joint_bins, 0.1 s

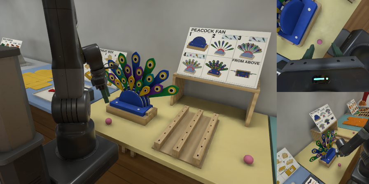R joints -40 6 132 -21 45 109, 300 46 171, 16 -21 -97, -80 -59 0, 60. Torso joints 418. Base. Camera -319 -504 557, 79 47 -40, 53 -85 3

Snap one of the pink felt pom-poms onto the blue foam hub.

128 129 128 128 127 128 139 128 128 128 128
